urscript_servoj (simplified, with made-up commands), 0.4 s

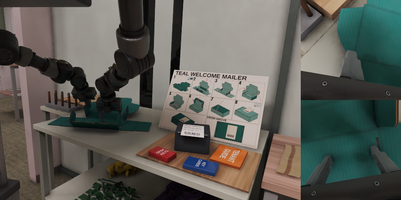R joints 34 0 -50 50 -18 -55 60, 594 -53 17, 38 3 -93, 9 -100 0, 82. L joints 40 3 -57 45 -3 -45 62, 688 105 61, 61 3 -79, 5 -100 0, 0. Torso joints 945. Base. Camera -385 -405 350, 96 16 -22, 17 -99 3
right: servoj([0.5856, 0.0078, -0.8703, 0.8803, -0.3189, -0.9565, 1.0442])
right: rq_move(66)
left: servoj([0.6926, 0.0557, -1.0034, 0.7937, -0.0605, -0.7900, 1.0886])
left: rq_move(255)
set_torso([0.945])
set_base([0.000, 0.000, 0.0000])

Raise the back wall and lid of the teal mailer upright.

right: servoj([0.5970, -0.0104, -0.8800, 0.8123, -0.2991, -0.9206, 1.0365])
left: servoj([0.5964, 0.1586, -1.0172, 1.1198, -0.0330, -0.9793, 1.0947])
left: rq_move(253)
set_torso([0.944])
set_base([0.000, 0.000, 0.0005])
